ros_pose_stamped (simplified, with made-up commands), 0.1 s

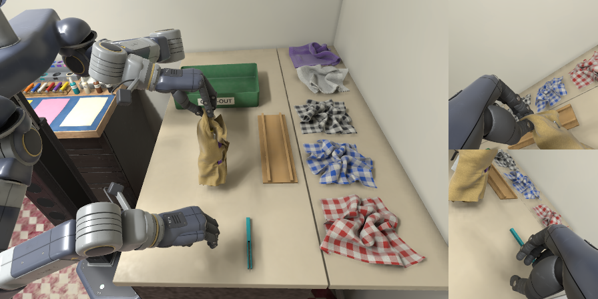R 491 -334 77, 15 9 -99, 86 49 17, 24, tips 15 27 125, 21 66 126, 4 66 126, -12 67 122, -28 69 109. L 516 -104 249, 42 6 -90, -90 -12 -43, 0, tips 15 -37 124, 22 -50 126, 8 -51 126, -13 -47 122, -27 -49 109. Base. Camera 602 -637 641, -7 71 -70, 100 4 -7
right_pose: {position: {x: 0.4914, y: -0.3343, z: 0.0771}, orientation: {x: 0.501, y: 0.861, z: 0.074, w: 0.041}}
right_gripper: {position: 0.0244}
right_thumb: {thumb_x: 0.0154, thumb_y: 0.0270, thumb_z: 0.1246}
right_index: {index_x: 0.0210, index_y: 0.0664, index_z: 0.1260}
right_middle: {middle_x: 0.0039, middle_y: 0.0664, middle_z: 0.1255}
right_ring: {ring_x: -0.0122, ring_y: 0.0665, ring_z: 0.1217}
right_little: {little_x: -0.0275, little_y: 0.0686, little_z: 0.1090}
left_pose: {position: {x: 0.5161, y: -0.1035, z: 0.2490}, orientation: {x: -0.734, y: 0.643, z: -0.142, w: 0.165}}
left_gripper: {position: 0.0000}
left_thumb: {thumb_x: 0.0150, thumb_y: -0.0367, thumb_z: 0.1245}
left_index: {index_x: 0.0225, index_y: -0.0505, index_z: 0.1258}
left_middle: {middle_x: 0.0078, middle_y: -0.0506, middle_z: 0.1256}
left_ring: {ring_x: -0.0126, ring_y: -0.0468, ring_z: 0.1220}
left_little: {little_x: -0.0271, little_y: -0.0492, little_z: 0.1089}
base: {forward: 0.0000, left: 0.0000, turn_left: 0.000}

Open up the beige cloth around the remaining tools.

right_pose: {position: {x: 0.4913, y: -0.3346, z: 0.0770}, orientation: {x: 0.501, y: 0.861, z: 0.075, w: 0.041}}
right_gripper: {position: 0.0243}
right_thumb: {thumb_x: 0.0161, thumb_y: 0.0269, thumb_z: 0.1245}
right_index: {index_x: 0.0209, index_y: 0.0664, index_z: 0.1260}
right_middle: {middle_x: 0.0040, middle_y: 0.0663, middle_z: 0.1256}
right_ring: {ring_x: -0.0121, ring_y: 0.0667, ring_z: 0.1218}
right_little: {little_x: -0.0275, little_y: 0.0688, little_z: 0.1091}
left_pose: {position: {x: 0.5161, y: -0.1030, z: 0.2442}, orientation: {x: -0.735, y: 0.643, z: -0.142, w: 0.160}}
left_thumb: {thumb_x: 0.0203, thumb_y: -0.0763, thumb_z: 0.1034}
left_index: {index_x: 0.0182, index_y: -0.0267, index_z: 0.1136}
left_middle: {middle_x: 0.0052, middle_y: -0.0387, middle_z: 0.1191}
left_ring: {ring_x: -0.0125, ring_y: -0.0472, ring_z: 0.1220}
left_little: {little_x: -0.0272, little_y: -0.0491, little_z: 0.1089}
base: {forward: -0.0002, left: -0.0002, turn_left: 0.000}
